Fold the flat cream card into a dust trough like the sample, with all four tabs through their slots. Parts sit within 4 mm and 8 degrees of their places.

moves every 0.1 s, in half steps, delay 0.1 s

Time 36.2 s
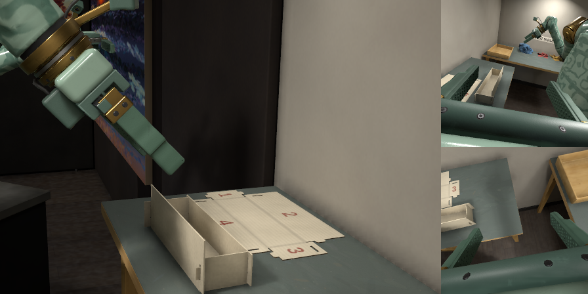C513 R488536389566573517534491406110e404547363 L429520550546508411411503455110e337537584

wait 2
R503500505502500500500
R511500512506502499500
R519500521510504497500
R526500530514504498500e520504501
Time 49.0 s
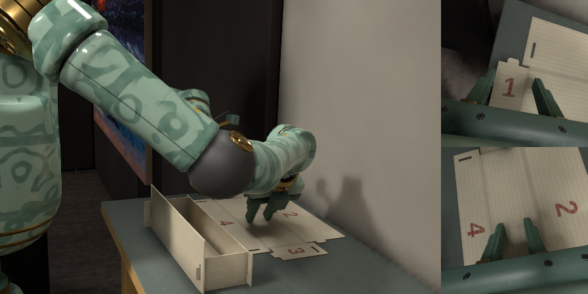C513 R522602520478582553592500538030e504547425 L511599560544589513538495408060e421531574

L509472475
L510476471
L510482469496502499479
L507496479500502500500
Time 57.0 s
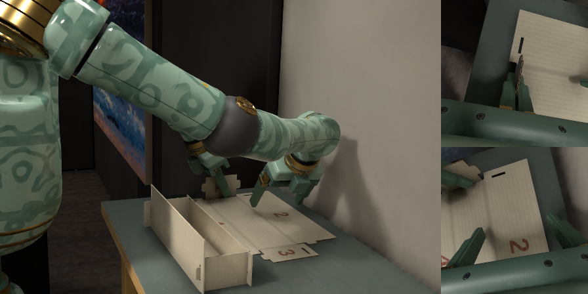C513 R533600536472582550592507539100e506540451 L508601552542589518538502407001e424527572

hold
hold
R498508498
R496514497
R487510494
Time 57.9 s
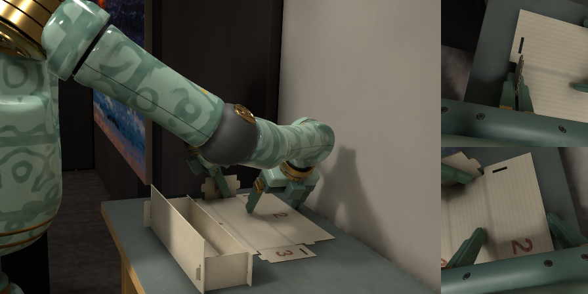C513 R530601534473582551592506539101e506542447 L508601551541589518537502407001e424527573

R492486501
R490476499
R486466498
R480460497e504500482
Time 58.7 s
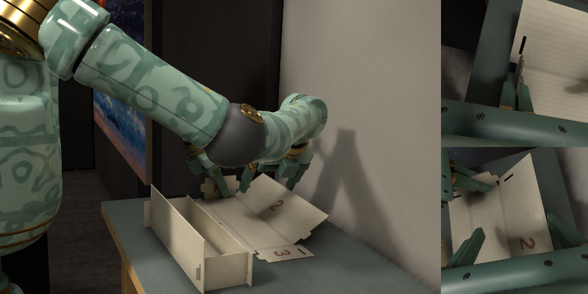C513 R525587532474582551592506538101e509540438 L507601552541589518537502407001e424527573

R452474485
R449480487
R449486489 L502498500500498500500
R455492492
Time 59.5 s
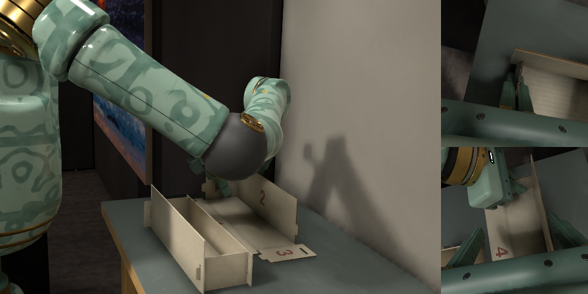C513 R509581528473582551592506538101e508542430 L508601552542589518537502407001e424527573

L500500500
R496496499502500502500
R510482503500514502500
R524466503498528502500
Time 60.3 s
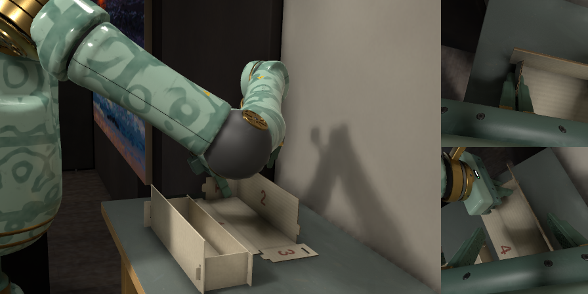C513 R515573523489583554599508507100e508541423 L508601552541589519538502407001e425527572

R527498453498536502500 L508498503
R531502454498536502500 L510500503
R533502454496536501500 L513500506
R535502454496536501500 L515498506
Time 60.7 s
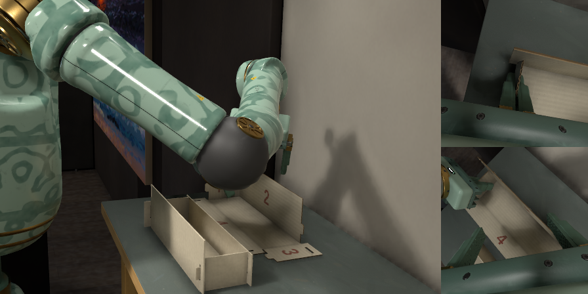C513 R522573513504585553597509479100e507541414 L511601553541589519538502407001e426527571

R537502455498536500500 L515498506
R539504455498536500500 L517500508
R540502455496536501500 L519500509
R539502455496536501500 L519498507
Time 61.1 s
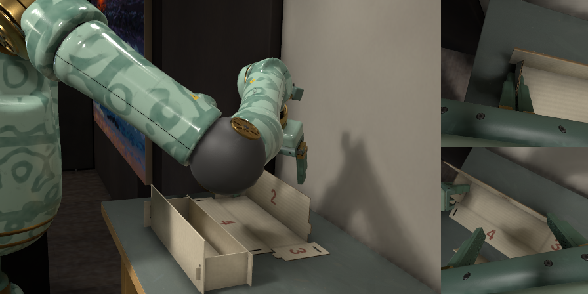C513 R531574503517586548587509452100e506539407 L515601554541589518538502407001e428527568

R539506455496536499500 L519498509
R538510457496536499500 L519498507
R538518461496536501500 L517500506
R535532466496536501500e499496492 L515500506
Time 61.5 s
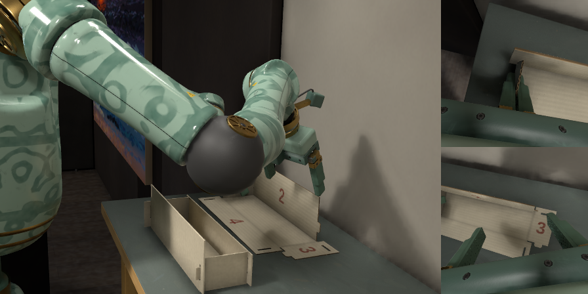C513 R540577493529588539571508430100e504539403 L519601556541589518538502407001e430528564

R530542476496536499500e506492501 L513498506
R524546485496538499500e511490510 L511498506
R517550494498538500500e522476519 L508498503
R514550500498534500500e527464524 L504498503
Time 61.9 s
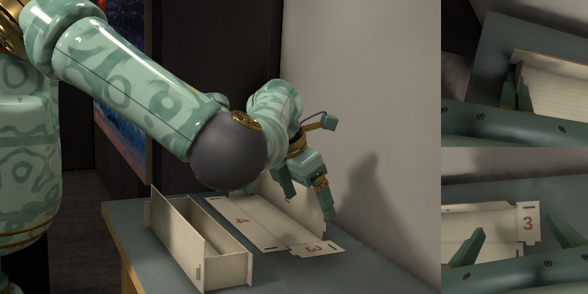C513 R545588490538589527548506412100e507536405 L522601557541589518538502407001e432528561

R510550499498520500500e517480521
R506548501e504502513 L500500500
R502540500e499510508
R502528500e497508506
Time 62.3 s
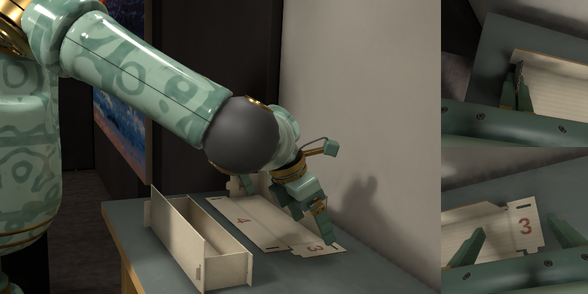C513 R547598490540589522540505408100e509534408 L522601557541589518538502407001e432528561

R500514500
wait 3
L500498500
hold
hold
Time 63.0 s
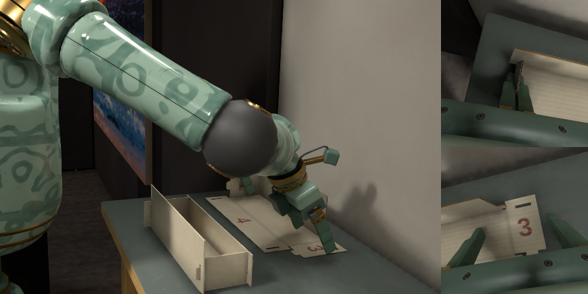C513 R547600490540589522540505408100e509535409 L522601557541589518538502407001e432528560

hold
R498510502
R497522504500502502500
R494516511e504500515
R492504517500500500500e510490517
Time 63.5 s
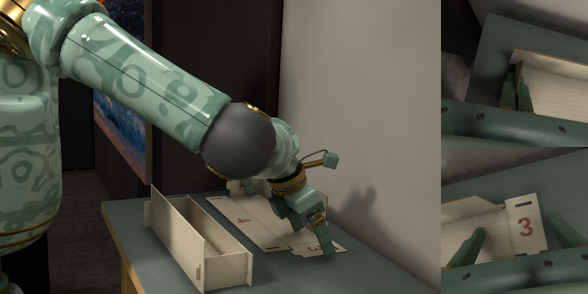C513 R547602491540589522539505408101e509535411 L522601557542589519538502407001e432528560

R492500517
R494496511
R495492507
R495486505
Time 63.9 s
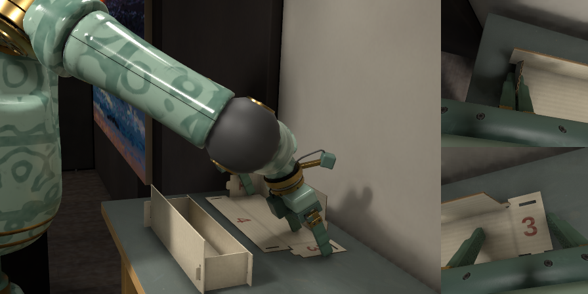C513 R546602493540589521539504408101e510534412 L522601558541589519538502407001e432528561

R495478507
R494472511
R492470517
R489472521
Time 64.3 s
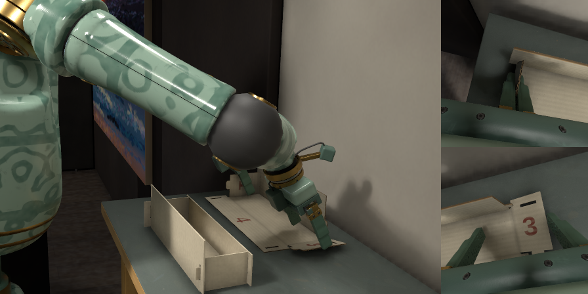C513 R546598494540589521539504408101e511532413 L522601558541589519538502408001e432528560

R489474525
R486478526
R486486530
R484492530e507496521
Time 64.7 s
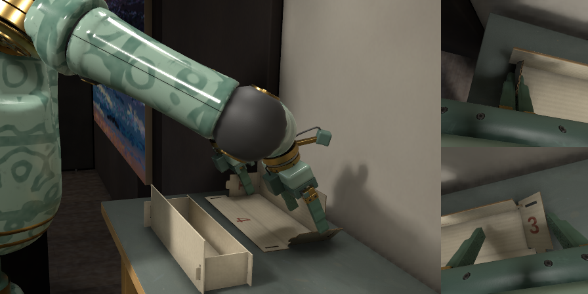C513 R544592498540589521539504408100e512531416 L522601558541589519538502407001e432527560

R488494527e507492519
R489496523e505494519
R489498521e504496517
R491500519e502498512
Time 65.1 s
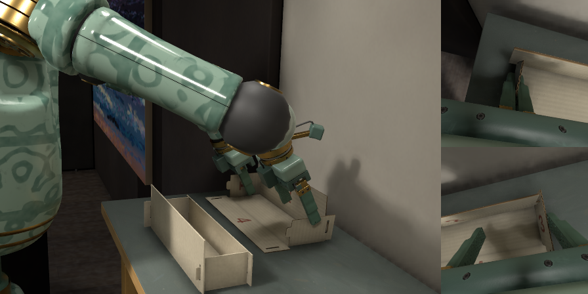C513 R541591504540589522539505408100e514530421 L522601557541589519538502407001e432528560

Re501498508
hold
R495498503
hold
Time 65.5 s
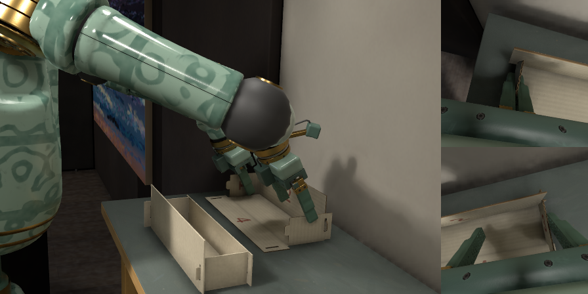C513 R541592505540589521539504408101e514529422 L522601558541589519538502407001e432528560

R498496502502496500500
R499486494502484498500
R496474485503470496500
R490466486503464496500
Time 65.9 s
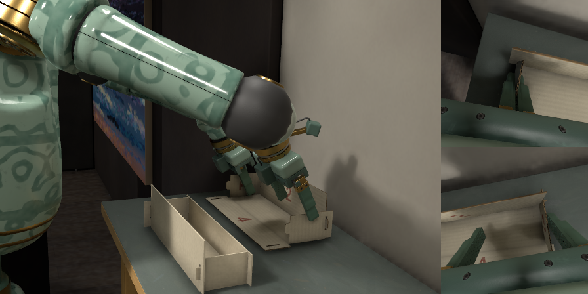C513 R540589504538588527550504413100e514528417 L522601557541589518538502407001e432528560

R480466495501462496500
R472474510501462494500
R467484520501464494491
R464492525501464496500
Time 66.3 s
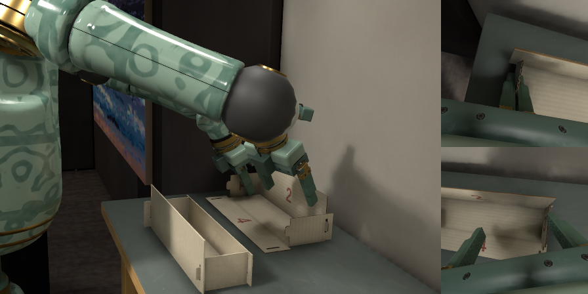C513 R535583505533587538573503431091e514525412 L522601557541589518538502407001e432528560

R464498529501464496490
R465500532501464496500
R465502532501464496490
R466502530501464494500
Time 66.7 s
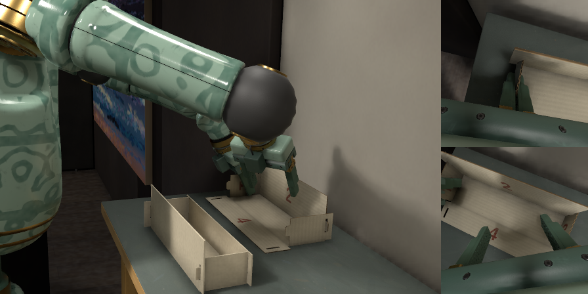C513 R527583512524586546589500454071e515525414 L522601557541589518538502407001e432528560

R464502529503464494491
R464502529503462496500
R464504529501462496500
R466506530501464496500
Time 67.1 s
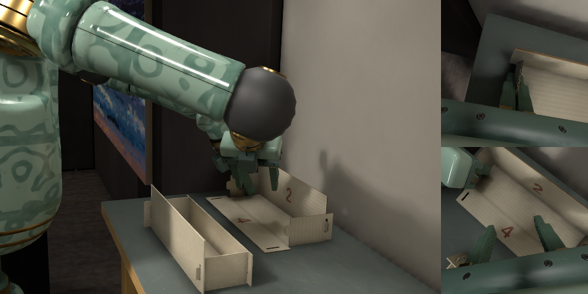C513 R519584519513584553598497482062e515526418 L522601557541589519538502407001e432528560

R466512528501464496500
R468518524501464494500
R473524522501464494497
R477530519501464496497
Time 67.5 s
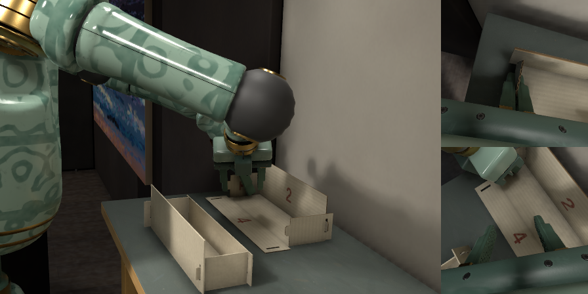C513 R512588524501584555599493510061e515527423 L522601557541589519538502407001e432528560

R484534514501464496500e501502522
R489538509501462494500
R493538507501466494500
R494532503500480498500
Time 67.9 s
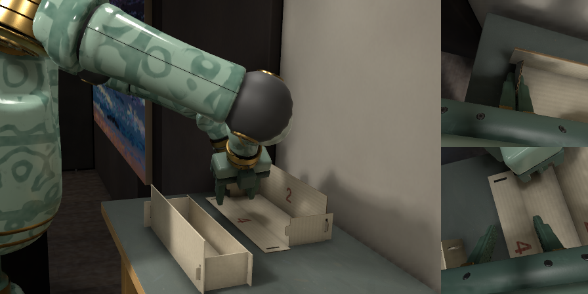C513 R510596527489583554593489536059e515528428 L522601557541589518538502407001e432528560

R496522501
R498510502
R500502500
hold
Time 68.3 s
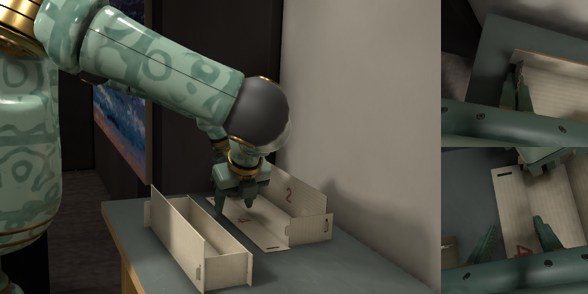C513 R509600527487583554592489539059e514530429 L522601557541589518538502407001e432528560

hold
R500508500500498498500
R502518500
R511514506
R519504509
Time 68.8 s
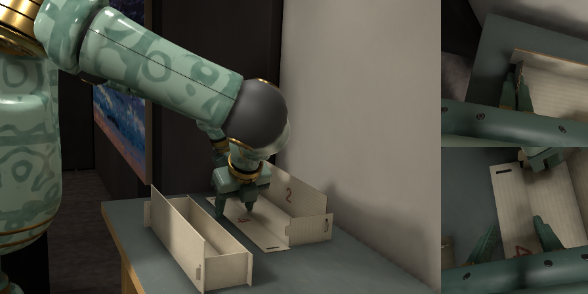C513 R509601528486583554591489540060e514531430 L522601557542589519538502407001e432528560

R521500509
R513498506
R508492503
R506486503
